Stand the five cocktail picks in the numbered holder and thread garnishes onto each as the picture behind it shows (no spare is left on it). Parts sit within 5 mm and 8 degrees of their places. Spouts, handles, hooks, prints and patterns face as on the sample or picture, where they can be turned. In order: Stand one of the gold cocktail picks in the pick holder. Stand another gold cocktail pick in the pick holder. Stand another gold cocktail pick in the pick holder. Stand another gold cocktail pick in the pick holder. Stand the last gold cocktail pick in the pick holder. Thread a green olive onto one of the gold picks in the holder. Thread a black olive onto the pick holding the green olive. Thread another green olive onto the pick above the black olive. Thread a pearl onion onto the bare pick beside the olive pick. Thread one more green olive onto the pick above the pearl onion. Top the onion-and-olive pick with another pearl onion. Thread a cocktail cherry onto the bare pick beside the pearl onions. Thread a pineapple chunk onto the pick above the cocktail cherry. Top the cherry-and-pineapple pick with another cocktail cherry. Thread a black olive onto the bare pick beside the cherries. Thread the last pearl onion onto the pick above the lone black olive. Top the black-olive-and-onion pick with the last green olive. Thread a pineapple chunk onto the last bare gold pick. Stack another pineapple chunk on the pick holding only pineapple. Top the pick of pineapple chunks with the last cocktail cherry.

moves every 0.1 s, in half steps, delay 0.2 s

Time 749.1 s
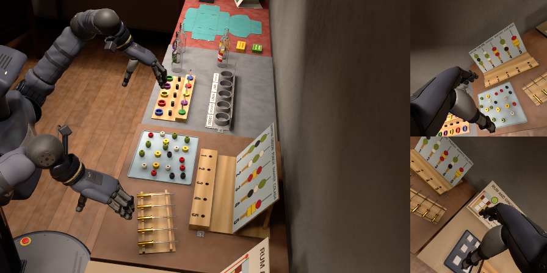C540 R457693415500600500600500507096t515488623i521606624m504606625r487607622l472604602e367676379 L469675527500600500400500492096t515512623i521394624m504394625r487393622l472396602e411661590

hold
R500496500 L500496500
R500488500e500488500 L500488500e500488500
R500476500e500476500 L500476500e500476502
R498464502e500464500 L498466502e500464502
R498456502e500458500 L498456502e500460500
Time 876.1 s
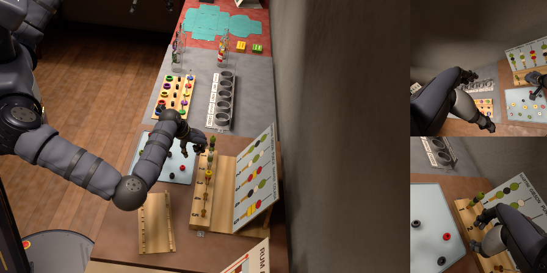C540 R511746528500600500585500552030t515524624i523569625m506570625r490540566l479539559e469703437 L471628559500600500406500467096t515512623i521394624m504394625r487393622l472396602e399614606

R479552523
R488528513
hold
hold
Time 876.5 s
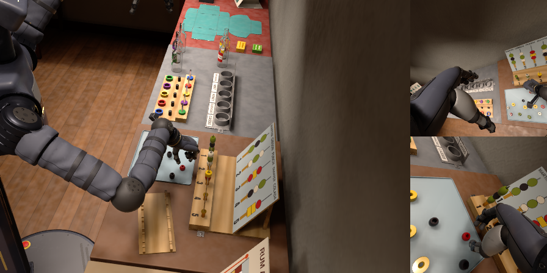C540 R505761534500600500585500552030t515524624i523569625m506570625r490540566l479539559e467711442 L471628559500600500406500467096t515512623i521394624m504394625r487393622l472396602e399614606

hold
R501514498
R501528498t500503500i500496500m500496500
R498534499t500504500m500495500
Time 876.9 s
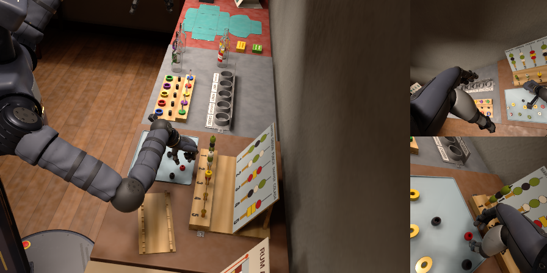C540 R504762535500600500585500552030t515524624i523569625m506570625r490540566l479539559e466712442 L471628559500600500406500467096t515512623i521394624m504394625r487393622l472396602e399614606

R498530499t500504500i500496500m500495500
R500526500t500504500i500495500m500495500
R500518500t500504500m500495500
Ri500495500m500495500
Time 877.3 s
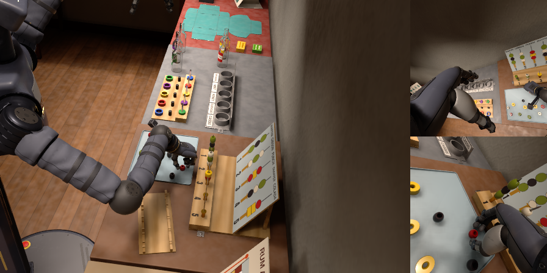C540 R504769535500600500585500552022t515528624i524565625m506565625r490540566l479539559e465714443 L471628559500600500406500467096t515512623i521394624m504394625r487393622l472396602e399614606

Rt500504500i500495500m500495500
Rt500499500i500501500m500495500
Rt500504499i500498499m500498499
Rt501513496i499495498m500496497r500500498l500501499
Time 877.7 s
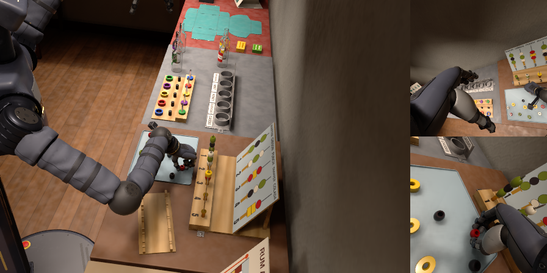C540 R504771535500600500585500552016t515530624i524561626m506560626r490540566l479539559e464715443 L471628559500600500406500467096t515512623i521394624m504394625r487393622l472396602e399614606

Rt502520494i499491497m500493496r500500497l501500497
R500496500t501515496i499493498m500494497l501501497
R500476500i499492498m500493497r500500497
R502450499r500500497l501501498
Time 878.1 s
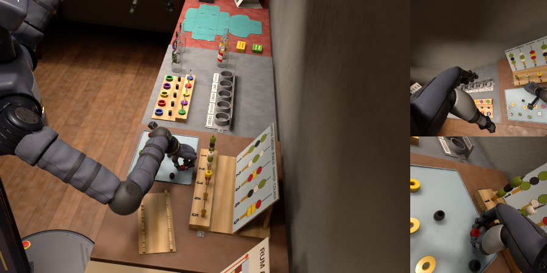C540 R504771535500600500585500552012t515532624i524561625m506559625r490540564l479539557e464715443 L471628559500600500406500467096t515512623i521394624m504394625r487393622l472396602e399614606

R509422492m499493497l500500498e518462489
R515404484t501514495i498492497r500500497l500500498e520450481
R527400473t501515495l500500498
R536404463t502515495r500501497l500501498
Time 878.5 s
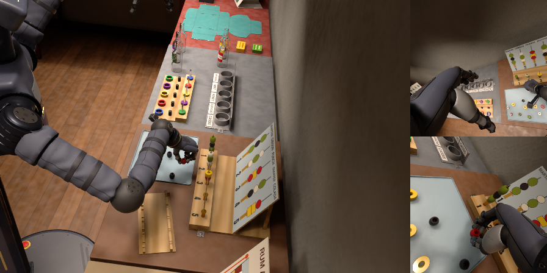C540 R505761534500600500585500552012t515532624i524560625m507558625r490540561l479540555e466711442 L471628559500600500406500467096t515512623i521394624m504394625r487393622l472396602e399614606

R545412453t502516495m500493497l500501498
R554424445i499491497r500501498
R562448437r500501498l500501499
R566472434t502517495m500492497l500501499
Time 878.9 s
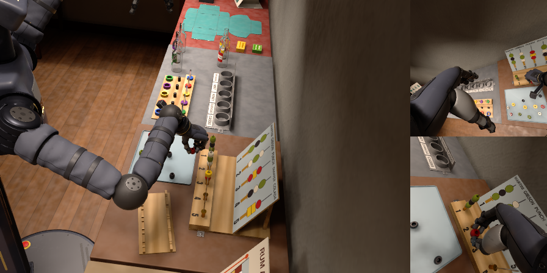C540 R513739525500600500585500552012t515532624i524560625m506558625r490541558l478541552e469701436 L471628559500600500406500467096t515512623i521394624m504394625r487393622l472396602e399614606

R554492443t502517494r500501499
R541502460t502518494i498490497m499491496r500501499
R521504479t502519493i498490496
R506502493
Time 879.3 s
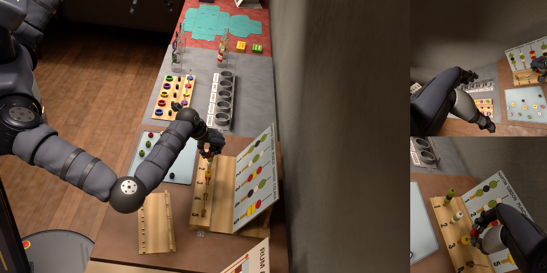C540 R526734513500600500585500552011t515533624i524560625m507558625r490542556l478542551e468696429 L471628559500600500406500467096t515512623i521394624m504394625r487393622l472396602e399614606

hold
hold
hold
R500500500
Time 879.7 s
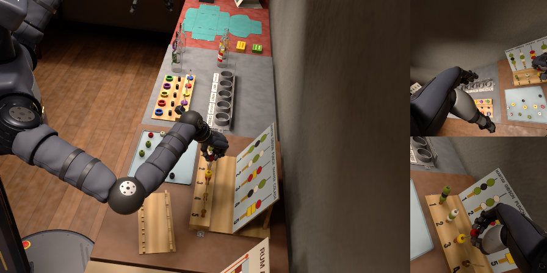C540 R528734511500600500585500552011t515533624i524560625m506558625r490543556l478542551e468696428 L471628559500600500406500467096t515512623i521394624m504394625r487393622l472396602e399614606

R498504499e501494498
R498512499
R498518499
R498524499
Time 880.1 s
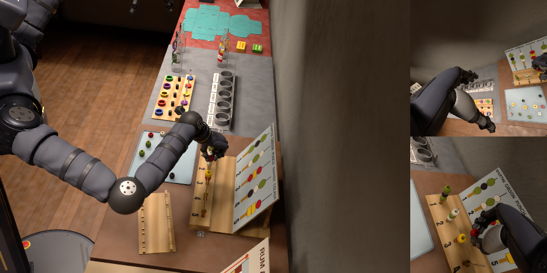C540 R527734511500600500585500552011t515533624i524560625m506558625r490543556l478542551e468696428 L471628559500600500405500467096t515512623i521394624m504394625r487393622l472396602e399614606

R498530499
R500538500
R500546500
R501550498
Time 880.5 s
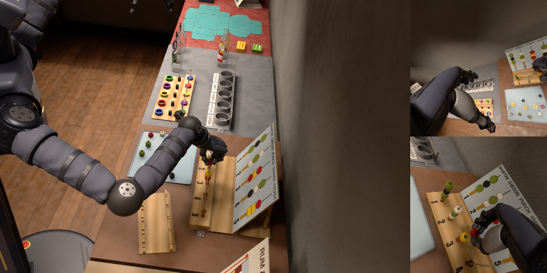C540 R527740511500600500585500552011t515533624i524560625m506558625r490543556l478542551e467697427 L471628559500600500406500467096t515512623i521394624m504394625r487393622l472396602e399614606

R501544498
R498536499
R500522500
R500512500
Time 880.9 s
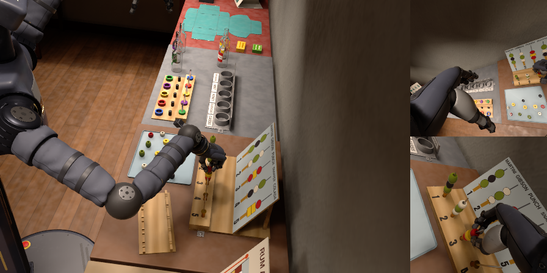C540 R527748511500600500585500552011t515533624i524560625m506558625r490543556l478542551e466701428 L471628559500600500406500467096t515512623i521394624m504394625r487393622l472396602e399614606

hold
hold
hold
R501508498t501509497i499495498m500496498
